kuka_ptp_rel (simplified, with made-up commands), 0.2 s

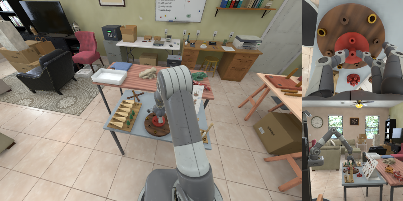R joints -21 38 -12 107 2 38 -20, 592 102 83, 5 0 -100, 98 20 5, 16, tips 0 -21 175, 30 94 176, 0 18 177, -30 95 176. Torso joints 749. Base. Head 1 44. Camera 22 158 862, 71 1 -70, 2 -100 0

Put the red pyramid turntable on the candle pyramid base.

PTP_REL {A1 0.19, A2 0.76, A3 0.29, A4 0.11, A5 0.46, A6 -1.05, A7 0.17}
GRIP(0.8)
